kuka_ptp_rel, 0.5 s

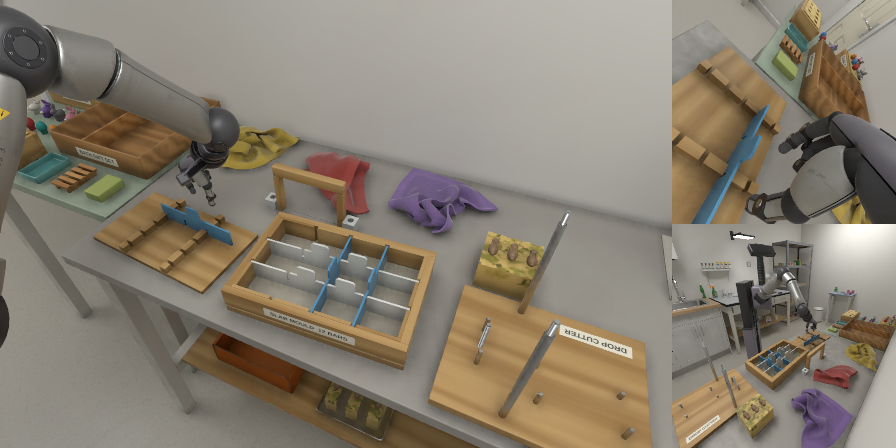R joints 136 17 -40 94 -111 56 57, 469 -376 125, -1 -1 -100, 81 58 -1, 32, tips 12 9 105, 13 70 106, 5 37 63, -9 34 55. Torso joints 766. Base. Camera -239 -484 651, 71 -17 -68, -25 -97 -2

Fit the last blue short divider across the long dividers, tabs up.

PTP_REL {A1 -7.03, A2 0.92, A3 5.20, A4 -5.55, A5 0.24, A6 0.34, A7 -3.13}
GRIP(31.9)
